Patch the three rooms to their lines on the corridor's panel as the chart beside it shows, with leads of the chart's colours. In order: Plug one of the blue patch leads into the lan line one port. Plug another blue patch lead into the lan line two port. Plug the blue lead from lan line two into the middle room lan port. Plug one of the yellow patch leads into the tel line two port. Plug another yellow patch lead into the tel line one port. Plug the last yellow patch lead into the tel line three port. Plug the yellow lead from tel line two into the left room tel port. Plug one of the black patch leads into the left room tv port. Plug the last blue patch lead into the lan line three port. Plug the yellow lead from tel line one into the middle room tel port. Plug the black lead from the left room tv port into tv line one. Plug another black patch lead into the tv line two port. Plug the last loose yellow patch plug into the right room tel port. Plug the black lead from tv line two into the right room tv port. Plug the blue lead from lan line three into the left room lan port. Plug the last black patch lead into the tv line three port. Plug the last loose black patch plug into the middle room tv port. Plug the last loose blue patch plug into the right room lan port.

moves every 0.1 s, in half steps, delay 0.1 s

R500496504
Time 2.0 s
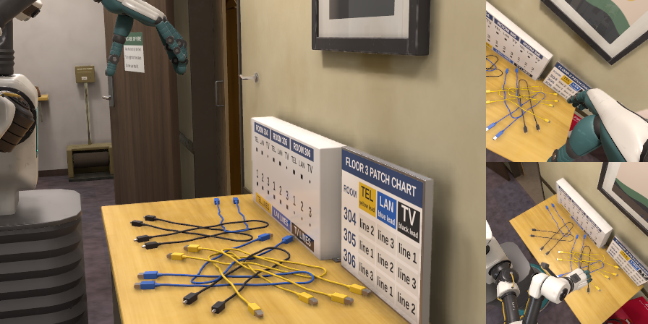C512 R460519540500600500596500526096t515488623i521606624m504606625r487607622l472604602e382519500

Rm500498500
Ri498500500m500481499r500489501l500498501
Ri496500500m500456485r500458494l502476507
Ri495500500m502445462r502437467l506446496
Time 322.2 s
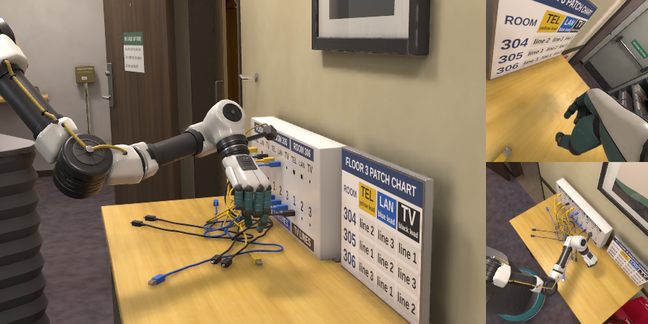C512 R505600574492600495554501416016t515525625i515569625m507544574r490540566l479539559e425566559

R490508522484474519500
R489508523484474519500
R487510525483474518500
R487510525482474516500
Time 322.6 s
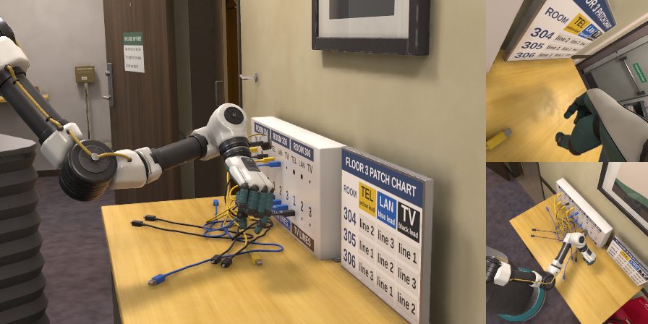C512 R503602577481597484567500426016t515525625i515569625m507544574r490540566l479539559e425569566

R485512528482474516500
R483514529481476514500
R481516530481476514500
R478518533478474514500
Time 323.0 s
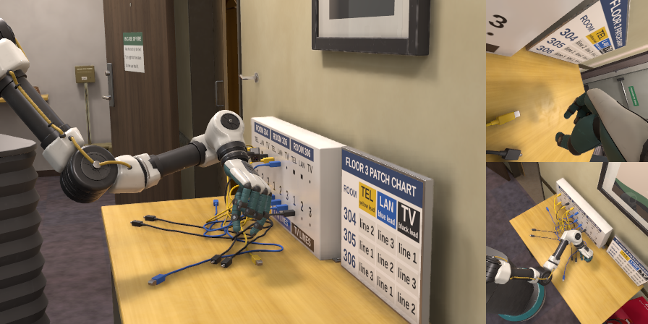C512 R500605582475591467579500439016t515525625i515569625m507544574r490540566l479539559e422573575

R474522535480474513500
R471526537480476510500
R470528535484482508500
R467530534487486506500
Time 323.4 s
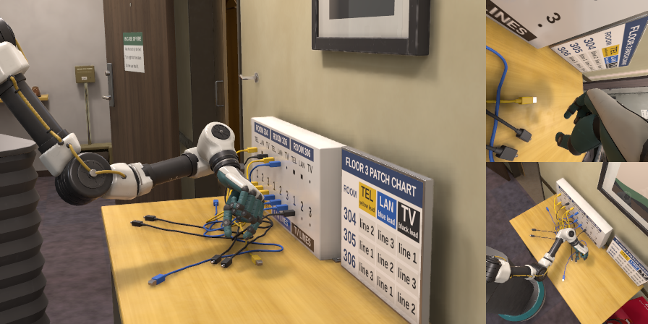C512 R496609589474583450589500454016t515525625i515569625m507544574r490540566l479539559e417577584

R471528530
R477524524498498501500
R487512513
hold
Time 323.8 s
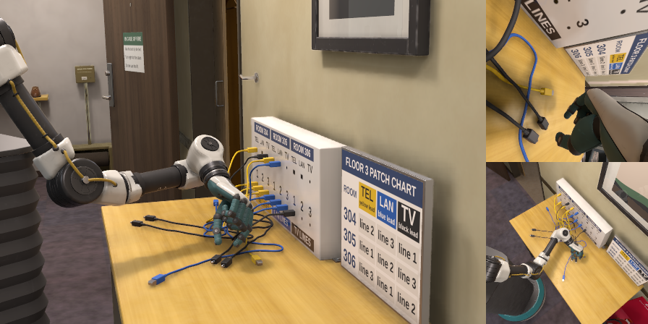C512 R490615594476579444592500460016t515525625i515569625m507544574r490540566l479539559e411580590

hold
hold
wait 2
R497494499
hold
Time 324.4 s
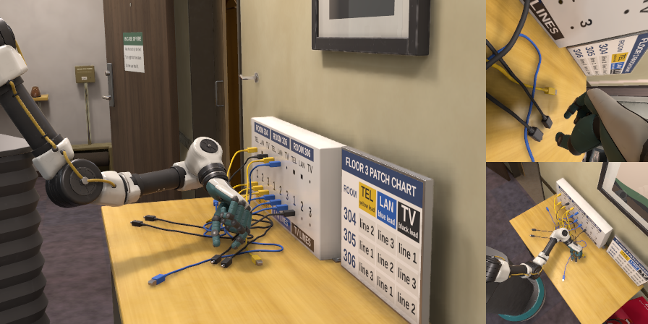C512 R490616595475579444592500460016t515525625i515569625m507544574r490540566l479539559e411581590

hold
hold
R500508500t500504499i500498500
R502520499500498500500t501515496i502487497m500500498r500500498l500500499
R504528500t500504499i500497499m499500500r500499500l501500500
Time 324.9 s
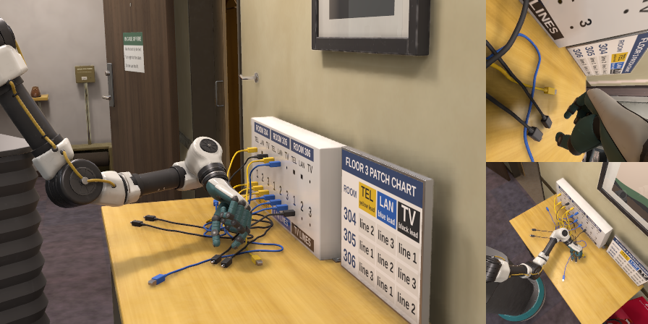C512 R490616595475579444592500460015t515526624i515568625m507544574r490540566l479539559e411581590

R503528501500498500500t501514496i502487496m500500499r500500498l500500499
R501526502t499494502i499504502m500500502r500500501l500500501
R498526501t500505499i500495499m500500499r500500499l500500499
R497518499t499490503i498507503m500500501r500500501l500500501
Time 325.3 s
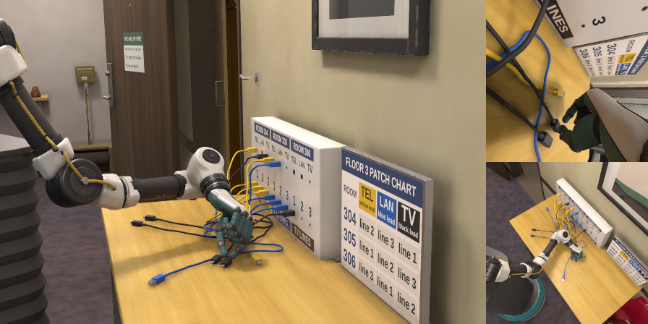C512 R491623595476579443592500461000t516538622i517558623m506544573r490540565l478539559e411581591

R496512500t501491502i499505501r500500501
R496512498t503489503
R495510496t504491502
Rt506495501
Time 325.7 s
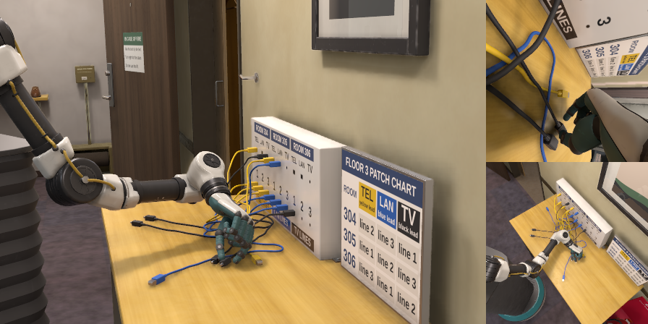C512 R491625595476579444592500461010t511529624i515564625m506544574r490540566l478539560e411580592

Rt503499500
Rt503501500
Rt502505500i500499500
R496498500499498498500t501515497i501489497m500500498r500500498l501500498
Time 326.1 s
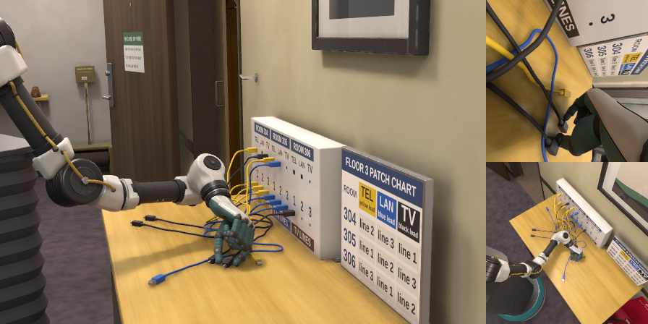C512 R491626595476579444592500461015t515524625i515565625m506544574r490540566l478539560e411581592

R497498502499494498500t502525492i503480493m500500497r500500497
R498498504500494500500t503528489i504476490m500500497r500500497l501501497
R498496504500496500500t503520493i503482493m500500497r500500497
R497494502t502515495i500485494m500500497r500500497l501500498
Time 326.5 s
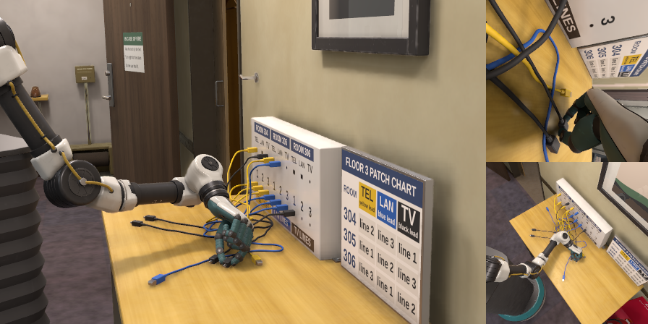C512 R491626595478579442593500463001t515535623i518559624m507544571r490540563l479539557e410581591

R497490502t505517494i499482492m500500497r500500497l500500498
R501472502t504511497i501490497m500500497r500500497l500500498
R499460503t503507498i501493498m500500497l500500498
R500456504m500500497r500501497l500501498
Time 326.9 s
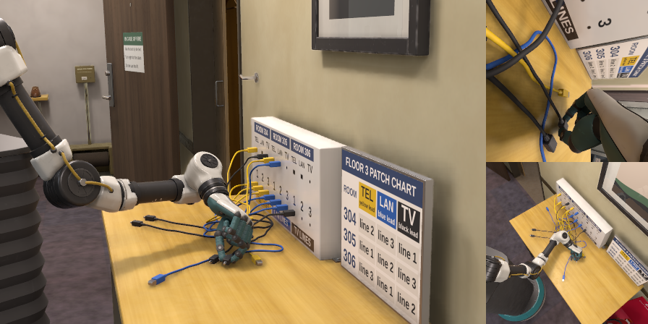C512 R491623595478579443593500464002t515534623i516559624m507544567r490540560l479540554e410581590

R505460509m500500497l500501498
R507468507t501510497i501490497l500501498
Rm500501498r500501499
hold
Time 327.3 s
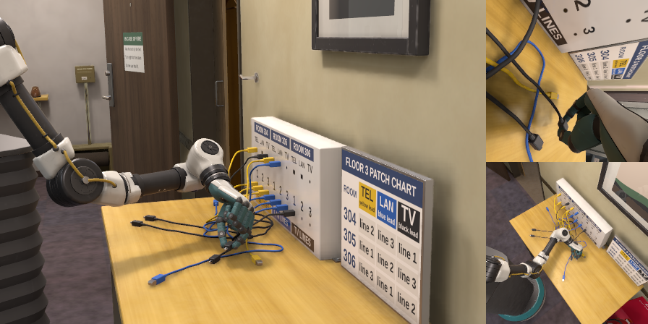C512 R492616596478579443593500464003t516534623i516559624m507544564r490541557l478541552e411580591

hold
Rr499501499l500501499
R498496501
R497492502500494500500
R498488504500488500500
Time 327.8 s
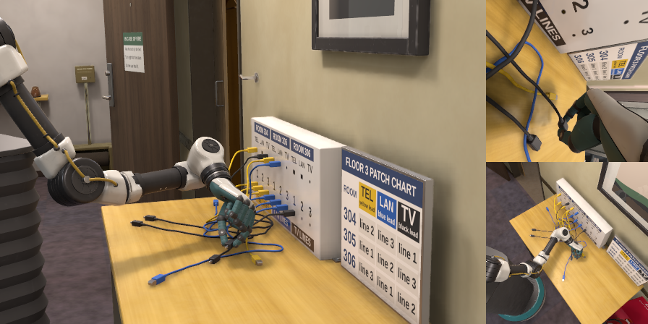C512 R492616596478579442593500464003t516533623i516559624m507545563r490542556l478542551e412580591

R498486504500480500500
R499486506500476500500
R499486510500470500500
R498488513499464498500
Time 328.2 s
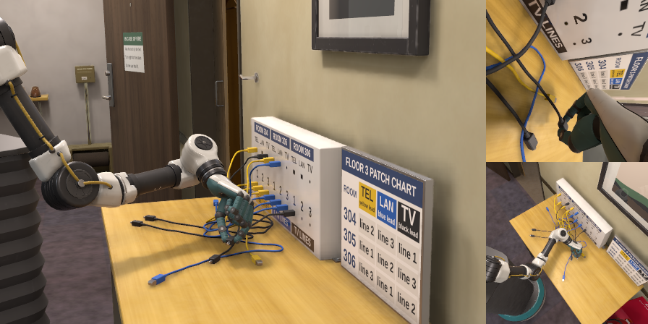C512 R493614597486579440598500478003t516533623i516559624m507545563r490542556l478542551e409582588

R498488513499462498500
R500490512500462500500
R503490512500462500500
R503492512500462500500
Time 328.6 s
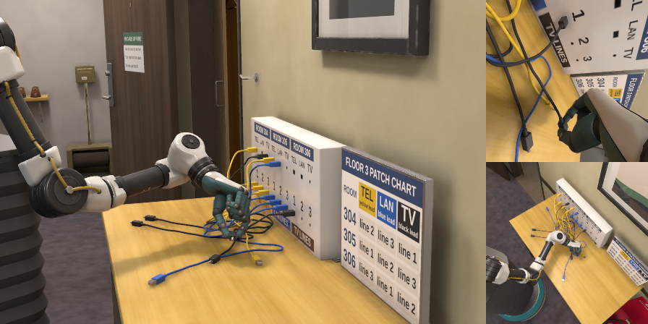C512 R494612600505578438600500508003t516533623i516559624m507545563r490542556l478542551e403584581

R501492513500462500500t500510498r500501500
R501492513500462500500
R503492512500462500500
R504492514499462498500
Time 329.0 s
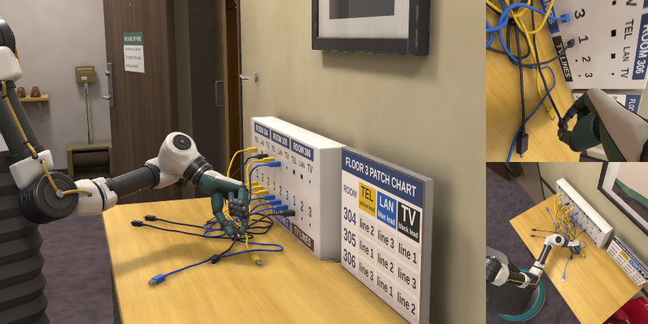C512 R495611602520578441595500532003t515533624i516559624m507545563r490543556l478542551e401585576

R504492514499462498500
R504492514500462500500
R506494513500462500500
R506494513500464500500
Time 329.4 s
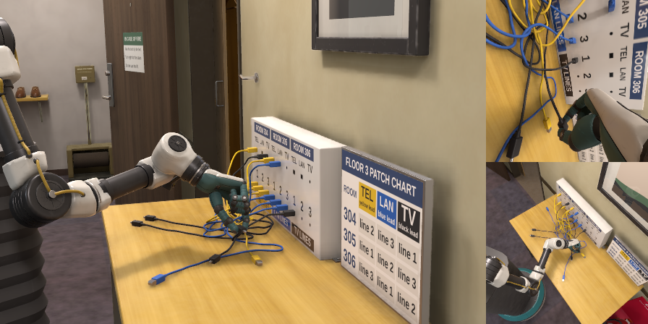C512 R497610605537578449581500559003t515534624i516559624m507545563r490543556l478542551e400583566

R508494514500464500500
R508494514500462500500
R508494514500462500500
R508496514500462500500
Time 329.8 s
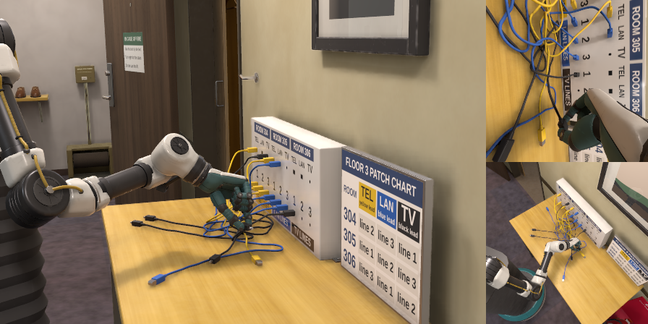C512 R499610608548578459565500576003t515534624i516559624m507545563r490543556l478542551e401581560

R511496514500462500500
R511496514500462500500
R514494515502462499500
R514496515502462499500
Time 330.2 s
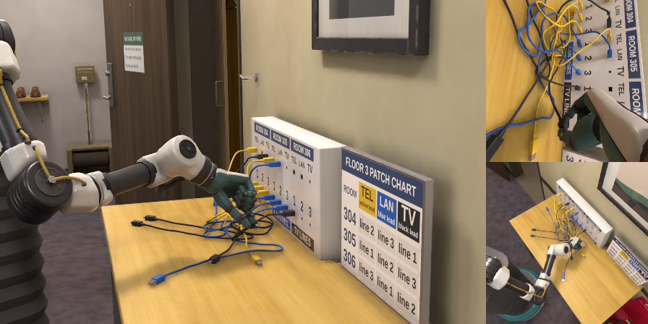C512 R502609611557577473543500590003t515534624i516559624m507545563r490543556l478542551e405576551

R514498515500462500500
R517498516498462501500
R519496516500462500500t501511497i502488496
R521498515500462500500
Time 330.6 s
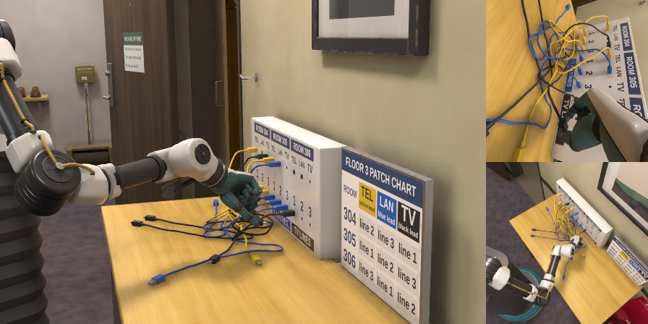C512 R506609615562577489517501599003t515534624i516559624m507545563r490543556l478542551e411570547

R524498516500462500500t502514495i503486494
R527500516500462500500t502517494i503484493
R529500517500464500500t502520493i503481492
R532500518500464500500t503523491i503479491
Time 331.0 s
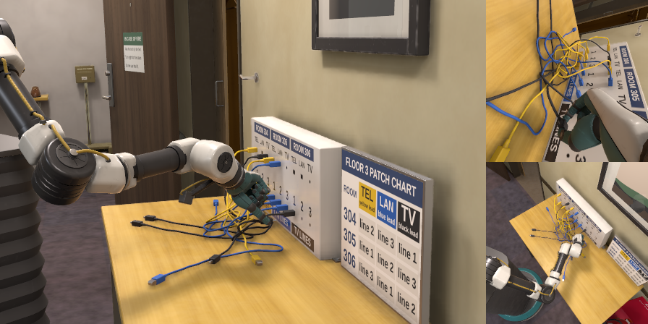C512 R512610618564577506490501600003t515533624i517558624m507545563r490543556l478542551e418565547

R536502520500470500500t503521492i504481492
R539502521502478499500t503517494i503484494
R538504519t503514495i499486494
R534504514t505508498i496490496m500500499r500500499
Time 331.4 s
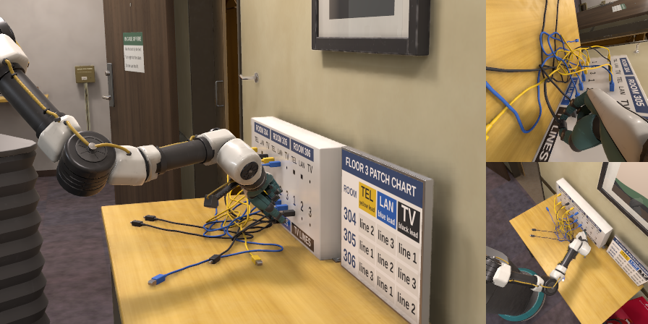C512 R520611622562577518472500596001t513535623i521558625m507545563r490543556l478542551e426563556

R520502509i498490496
Ri500491496
Rt503511497i501491497
hold
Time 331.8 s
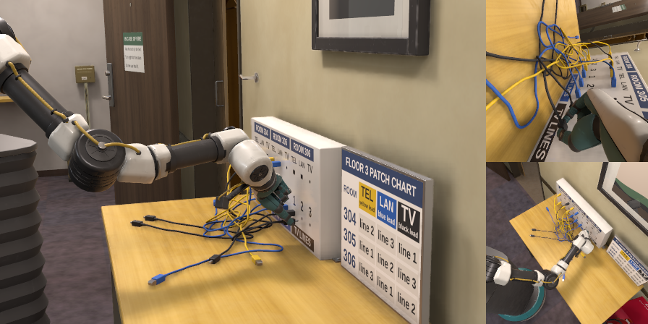C512 R524612624562577518472500596004t516532624i516558624m507545562r490543555l478542550e430563563

hold
R501494506499502498500
R506492510501504497500
R506492510
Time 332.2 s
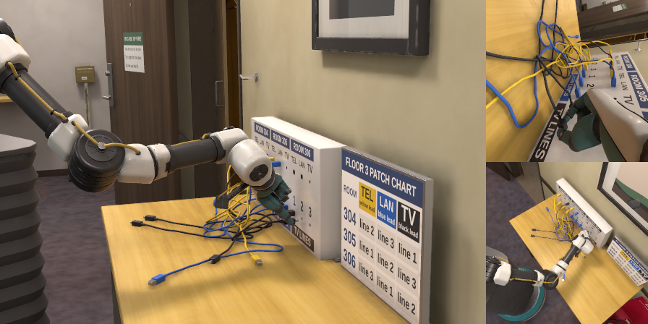C512 R524612625562576517473500596003t516533624i516558624m507545562r490543555l478542550e429563564

R505494504
R504496502
R506496501t500510497m500500501
R507496503
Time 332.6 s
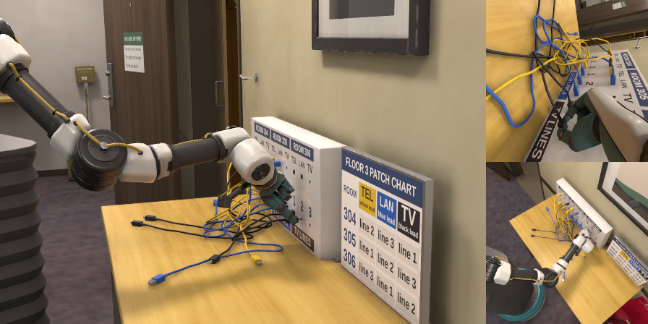C512 R526611625563576517474500596003t516533624i516558624m507545562r490543555l478542550e430563566

R507496503500498500500
R506496501499496498500t500512497i501489496
R507496500499496498500t500514495i502486494
R510496501t501517494i503484493
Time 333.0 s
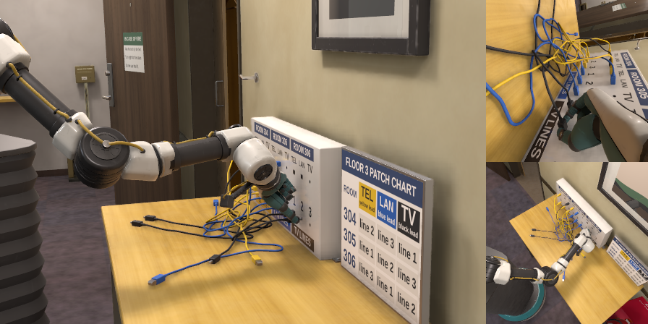C512 R527611626562576518472500596003t516533624i516558624m507545563r490543555l478542550e431563568

R508496502500498500500t501520493i504481492
Rt500522492i504479491
R506498501t500525490i502477489
hold
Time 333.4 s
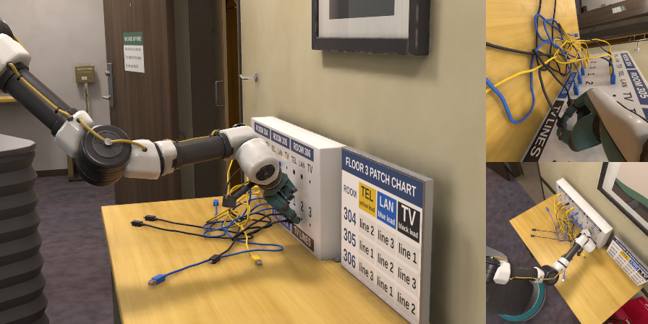C512 R527611625562576519471500596002t516534624i516557624m507545563r490543555l478542550e432562569

hold
hold
R505496504
R506496506
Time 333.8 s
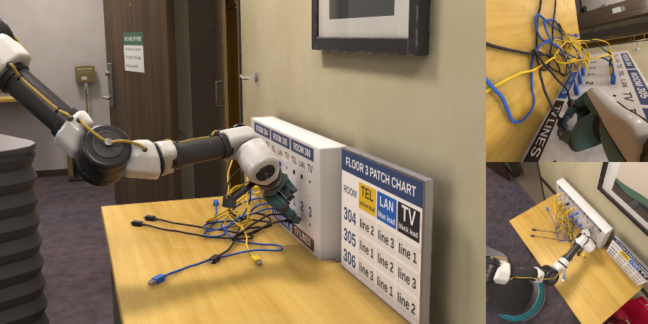C512 R527611625562576519471500596002t516534624i518558624m507545563r490543555l478542550e432562569

R508496505
R508496505
R508498505
R508498505
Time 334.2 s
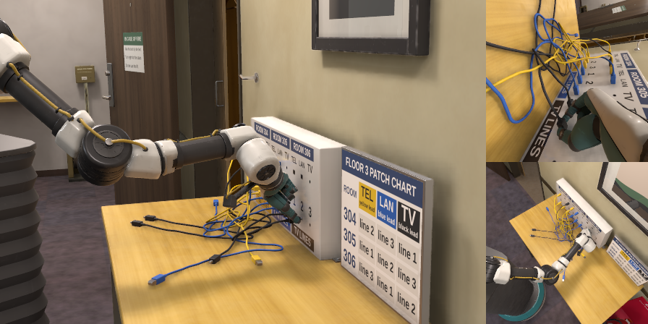C512 R528611626562576519471500596002t517534624i518557624m507545563r490543555l478542550e433562570

R508496505
hold
hold
R504496502t501519493i502482492
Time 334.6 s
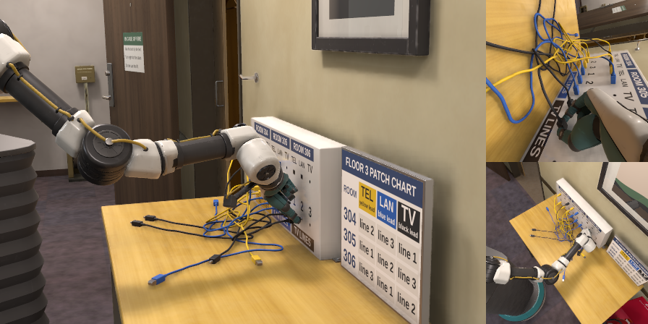C512 R528611626562576519471500596002t517534624i518557624m507545563r490543555l478542550e433562570

R498496501500500500500t500506498i500494498
R497498499499500503500t500499500i500501500
R496500500498502504500t500498500i499502500
R489498497498504504500
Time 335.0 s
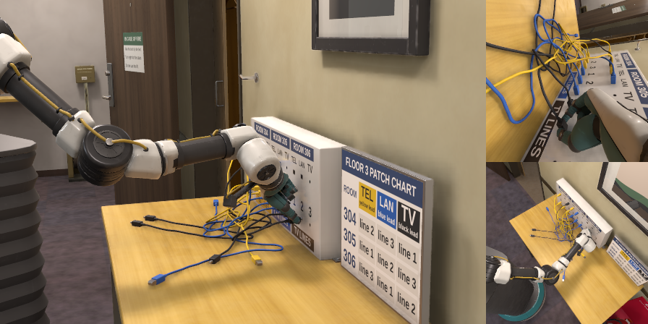C512 R528611625561577519471500596005t517532624i518559624m507545563r490543555l478542550e433562569

R478498495498504504500
R471498492
R471498492499502503500
R481496495
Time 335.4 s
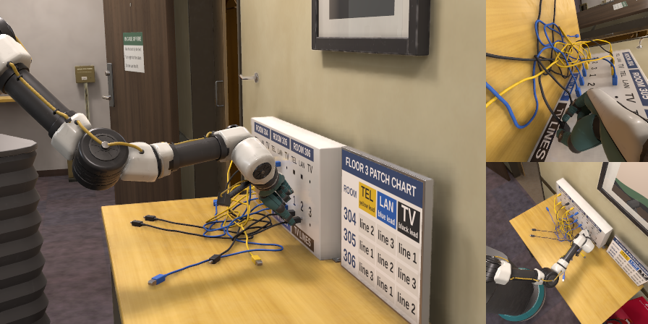C512 R524612624560579516473501596006t517531624i518560624m507545563r490543555l478542550e431563566

Rt500499500m500499502r500499502l500499501
R497496502t499499500i499502501m500499506r500499504l500499503
Ri498503501m500498507r500498507l501498506
Rm500499507l501499504
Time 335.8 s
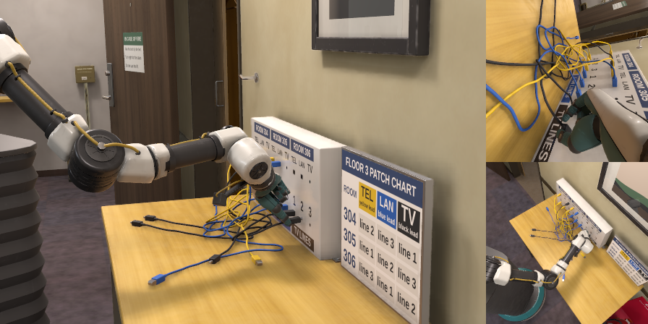C512 R522612624559579516474500596007t516530624i517561625m507544567r490542558l478541552e429563563

Rm499500505r500500503
Rt499504500i500496500m499501504r500500504l501499504
R500498500502500499500
R502498499i500496500
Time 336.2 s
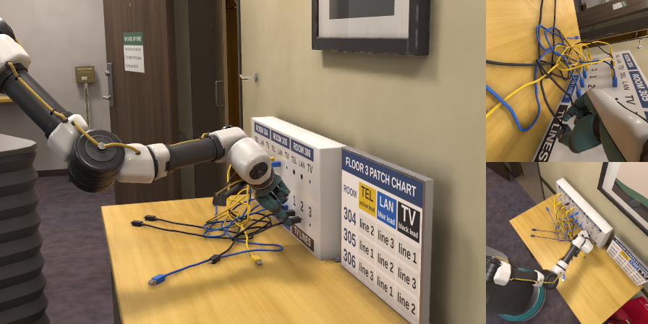C512 R522612624559579516473500596005t515532624i516561625m506543573r490541564l479539558e429563563

Rt500503500i500496500l500500501
R500496500t500503500i500496500
R501496502t500503499i500496499
Rt501512496i502488495m500500497r500500498l500501498
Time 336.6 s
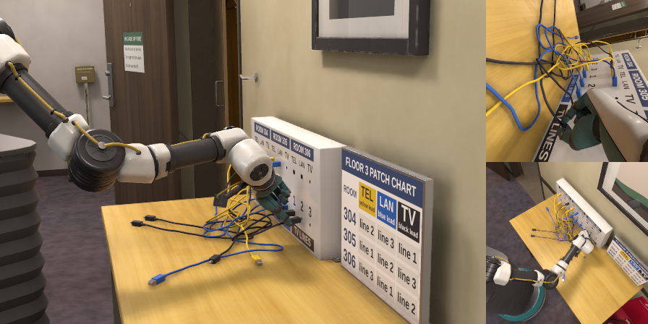C512 R523612624559579517473500596001t515535624i516558626m506544574r490541566l479539560e430563564

R502492503t502520492i504480491r500500497l501500497
R505490504t502525489i504477488m500500497l501500497
R510490505t503528487i504475486m500500497r500500497l501501498
R513492506t502530485i502472484m500500497r500500497l501500498
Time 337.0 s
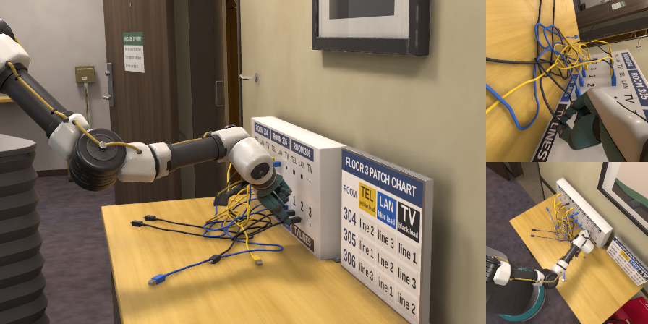C512 R523612624559579516474500596000t517538623i520553624m506544571r490541563l479539557e430563564

R520492506t503531484i504471483m500500497l500500498
R525492506t503531484m500500497r500500497l500500498
R528492506i505470482m500500497l500500498
R522496505
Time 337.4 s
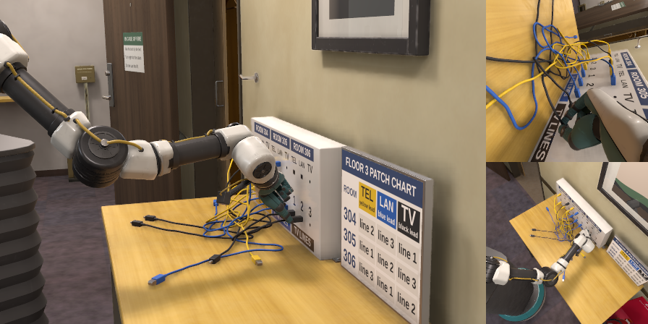C512 R524612625558580517473499596000t516539623i517554624m506544567r490540560l479540554e431562567

Rm500500497r500501497l500501498
hold
hold
R510496501501500497500t502527487i504473485r500501500
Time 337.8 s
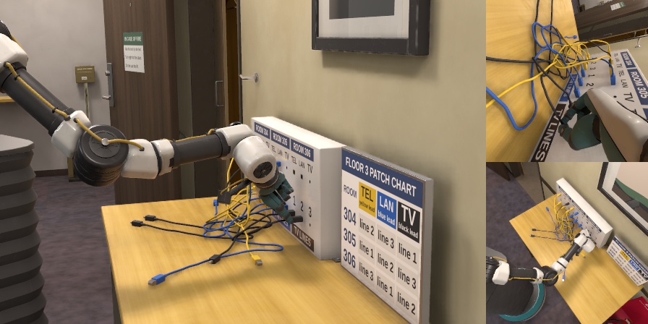C512 R524611625558580517473499596000t517539623i518554624m506544564r490541557l479541552e432562568

R500496500t500512495i501488494m500500504r500499502l501499503
R498496501500500500500t499493501i499507500m500500509r500499506l501498507
R497492499t499487502i498514501l500499506
R488480496t499485502i498515502m500500505
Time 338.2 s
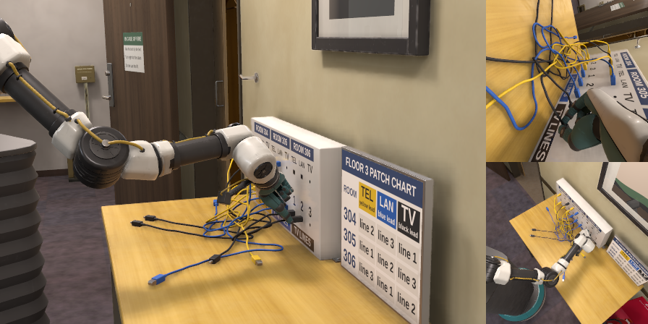C512 R524611625558580517473499596000t517537623i517557624m506544570r490540561l479539556e431562566

R474470492499504498500t498489501i497513501m500500502r500500502l500500502
R468466489500514500500t499497500i499504500m500500502r500500502
R468470487500524500500i500499500r500500502
R472476485500532500500r500500502
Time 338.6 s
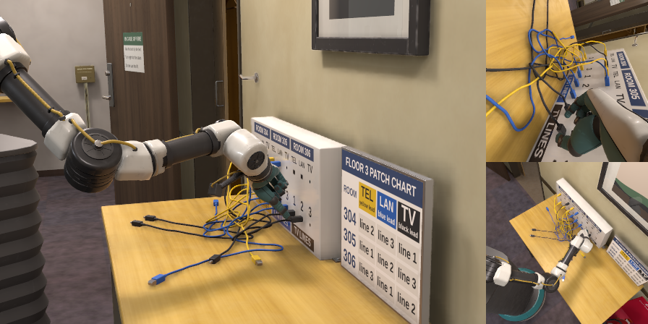C512 R520606622559580513479499598018t515524624i515571625m506544574r490540564l479539559e429562559

R474480485500536500500
R477484486502538499500
R480486487501538497500
R482490485499540498500
